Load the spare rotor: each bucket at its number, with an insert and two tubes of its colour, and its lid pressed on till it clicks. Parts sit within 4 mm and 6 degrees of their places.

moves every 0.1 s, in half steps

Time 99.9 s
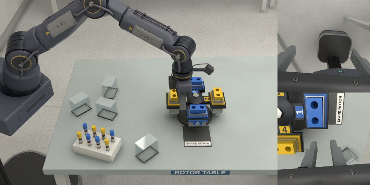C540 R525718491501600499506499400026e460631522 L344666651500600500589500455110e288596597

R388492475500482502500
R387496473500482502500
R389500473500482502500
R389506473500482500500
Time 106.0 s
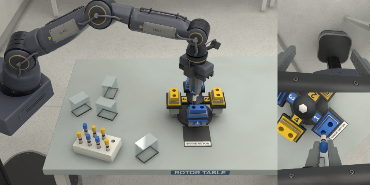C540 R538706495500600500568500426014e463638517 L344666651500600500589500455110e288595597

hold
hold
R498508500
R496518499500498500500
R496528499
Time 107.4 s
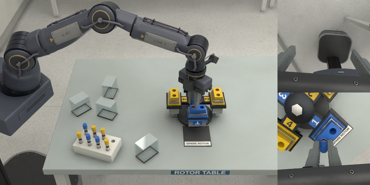C540 R538720495500600500568500427014e465642517 L344666651500600500589500455110e288595597

R496498497500500500507
hold
R498498500
hold
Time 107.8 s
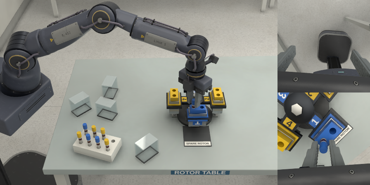C540 R538720495500600500568500427021e465642517 L344666651500600500589500455110e288595597

hold
hold
hold
hold
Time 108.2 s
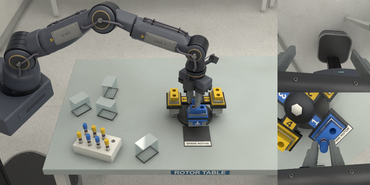C540 R538720495500600500568500427021e465642517 L344666651500600500589500455110e288595597

hold
hold
hold
hold
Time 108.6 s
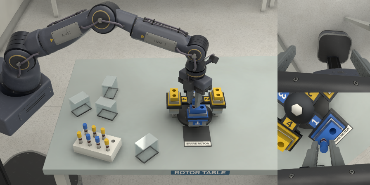C540 R538720495500600500568500427021e465642517 L344666651500600500589500455110e288595597

R496478499
R496460499500500500505
R492454499
R484460496502502498500
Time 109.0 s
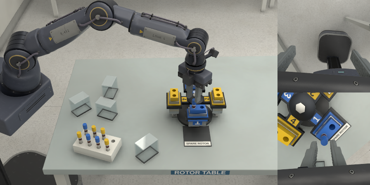C540 R537713495500600500568500427026e464639517 L344666651500600500589500455110e288595597

R464472486505506497500
R439484477505508495500
R414494469505510493500
R398498464507512491500
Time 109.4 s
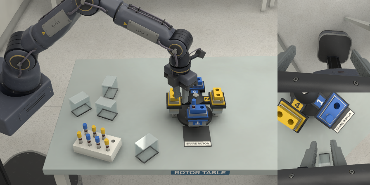C540 R523711489505600504563499422026e455625516 L344666651500600500589500455110e288595597

R393502461508512489500
R393506461507512491500
R393510461507514491500
R393514461507514491500
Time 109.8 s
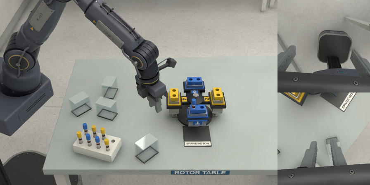C540 R501712481514599508555499417026e441610512 L344666651500600500589500455110e288595597

R395518462507512491500
R397522462507512491500
R397528460505512491500
R399532460505512491500
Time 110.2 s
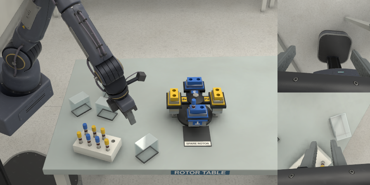C540 R480718473522597511547499412026e432604507 L344666651500600500589500455110e288595597

R400534463505512491500
R410532466505512491500
R429526473503508492500
R452518481503504494500
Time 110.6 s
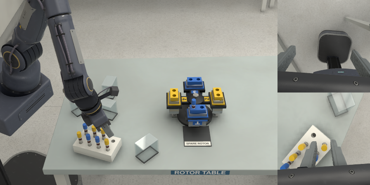C540 R463724467529595512541500409026e430605502 L344666650500600500589500455110e288595597

R477508490500502498500
R492502497
hold
hold
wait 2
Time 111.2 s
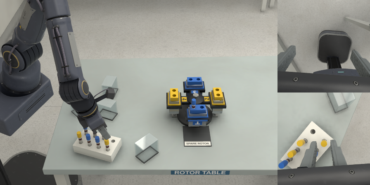C540 R461725466530595512540499408026e430605501 L344666651500600500589500455110e288595597

hold
R498500500
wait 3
R498512500
R498526500502500498500
R500536500
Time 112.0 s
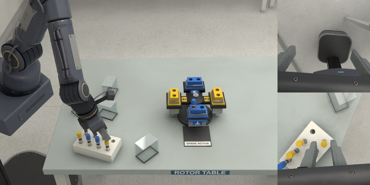C540 R461728466530595513540500408026e432607500 L344666651500600500589500455110e288595597

R500536500
R498532500
R496526501e522520491
R498516500
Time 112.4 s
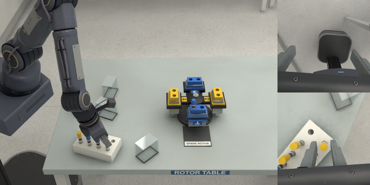C540 R461735466530594513540500408026e437612497 L344666650500600500589500455110e288595597

hold
hold
R498498500500500500481
hold
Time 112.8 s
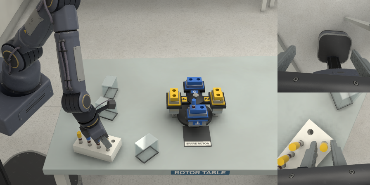C540 R461736466530594513540500408024e438613496 L344666650500600500589500455110e288595597

R498498500
hold
hold
hold
R498480500
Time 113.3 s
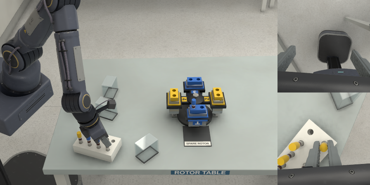C540 R461736466530594513540500408014e438612496 L344666650500600500589500455110e288595597

R498462500
R500448500
R504446503
R523454512500502500500
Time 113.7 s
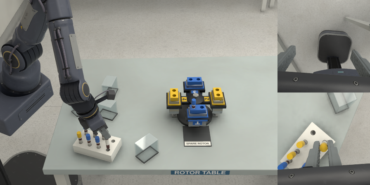C540 R462725467530594513540500408014e432606501 L344666651500600500589500455110e288595597

R545468523500506500500
R568472535500508500500
R584466543500510500500
R592464546500512500500
